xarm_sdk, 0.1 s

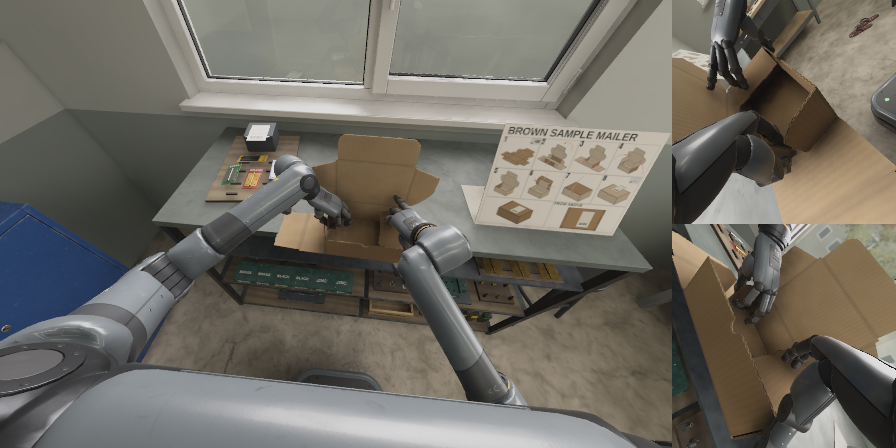R 500 -139 929, 31 -15 -94, 87 45 21, 96, tips 18 -24 117, 29 101 124, 6 102 124, -22 147 94. L 563 74 884, 15 11 -98, 5 99 11, 21, tips 18 -47 119, 25 -62 122, 6 -108 124, -17 -92 121. Base. Head 5 52. Camera 123 7 1444, 62 5 -79, 9 -100 0
right.set_servo_cartesian([500.0, -139.2, 928.6, 167.4, 15.6, 113.9])
right.set_gripper_position(850)
right.move_thumb(18.1, -23.9, 116.7)
right.move_index(28.6, 101.1, 124.2)
right.move_middle(5.6, 102.0, 124.3)
right.move_ring(-22.2, 146.9, 94.1)
left.set_servo_cartesian([562.6, 74.3, 883.7, 173.3, 8.2, 176.3])
left.set_gripper_position(185)
left.move_thumb(18.1, -47.5, 119.4)
left.move_index(24.9, -61.5, 122.2)
left.move_middle(5.6, -108.2, 123.7)
left.move_ring(-16.6, -91.6, 120.8)
base.move(0.0, 0.0, 0.0)
head.move(5.1, 52.0)

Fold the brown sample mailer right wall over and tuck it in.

right.set_servo_cartesian([496.1, -148.3, 929.2, 173.0, 15.3, 126.9])
right.set_gripper_position(846)
right.move_thumb(18.1, -25.4, 117.4)
right.move_index(28.6, 99.1, 125.1)
right.move_middle(5.6, 98.0, 125.3)
right.move_ring(-21.7, 146.7, 94.3)
left.set_servo_cartesian([560.7, 78.3, 871.4, 170.7, 6.8, 175.6])
left.set_gripper_position(51)
left.move_thumb(20.4, -59.0, 113.8)
left.move_index(23.9, -50.3, 117.6)
left.move_middle(5.6, -102.3, 125.8)
left.move_ring(-17.0, -91.6, 120.7)
